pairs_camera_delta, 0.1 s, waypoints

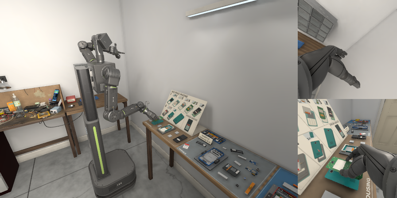R 78 178 1285, 59 54 60, 54 29 -79, 19, tips 13 17 104, 13 61 105, 5 37 57, -8 35 50, -18 33 46. L -329 -541 1679, 73 -5 68, 68 -8 -73, 81, tips 13 10 103, 18 -89 104, 3 -90 105, -11 -90 102, -24 -88 86. Base. Camera 1439, -3 -94 -35

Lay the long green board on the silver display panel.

R: position x=+70 y=+48 z=-94 rotation rx=-2.5 ry=-1.3 rz=+3.5 grip=-15 thumb thumb_x=+0 thumb_y=+8 thumb_z=-1 index index_x=+1 index_y=-7 index_z=-1 middle middle_x=+0 middle_y=+0 middle_z=-1 ring ring_x=-1 ring_y=+0 ring_z=-1 little little_x=+0 little_y=+1 little_z=-1 | L: position x=+1 y=+0 z=+0 | base forward=+0 left=+0 turn_left=+0.0
